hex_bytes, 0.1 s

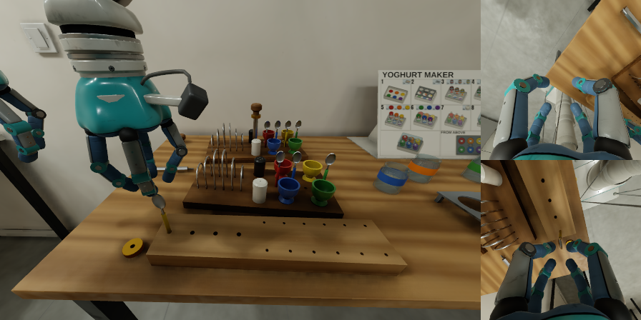R -123 135 182, 0 100 0, -91 0 -42, 27, tips 0 -20 123, 20 0 123, 0 20 123, -20 0 123. L -315 102 197, 1 100 1, 15 -1 99, 49, tips 0 31 123, 31 0 123, 0 -31 123, -32 0 123. Base. Head 0 30. Camera 282, 0 50 86, 100 0 0

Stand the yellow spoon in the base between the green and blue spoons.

7F57FB851800800800C898008008008008008008008008008008008008008008008008008009B3800800800800800800800800800800800800800800800800800
